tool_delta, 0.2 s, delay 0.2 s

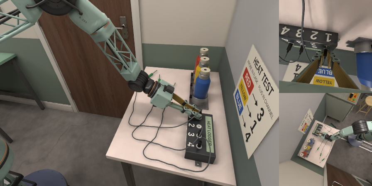R 244 638 576, 84 48 -25, 27 2 96, 14. Camera 731, -5 64 77, 100 7 0

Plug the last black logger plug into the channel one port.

R511500507499503500486
